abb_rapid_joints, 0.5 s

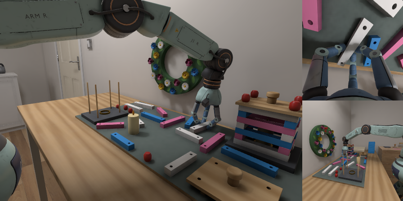R joints 21 65 41 11 68 -106, 631 -220 30, 2 12 -99, 16 98 13, 21, tips 0 -28 147, 12 8 147, -10 7 148. Torso joints 268. Base. Camera 53 -525 283, 67 70 -25, 73 -69 1
MoveAbsJ [21.1,65.2,41.3,10.9,67.6,-106.1], vmax, fine, tool0;
g_MoveTo 20.5;
Set_thumb [0.0,-28.0,147.1];
Set_index [11.8,7.9,147.0];
Set_middle [-10.2,7.3,147.5];
Set_torso [268.4];
Set_base [0.0,0.0,0.0];

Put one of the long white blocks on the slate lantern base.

MoveAbsJ [20.8,54.8,45.3,10.4,73.8,-105.9], vmax, fine, tool0;
g_MoveTo 0.0;
Set_thumb [0.0,-19.2,144.2];
Set_index [2.7,1.2,142.6];
Set_middle [-1.0,0.8,141.6];
Set_base [-0.1,-0.2,0.0];
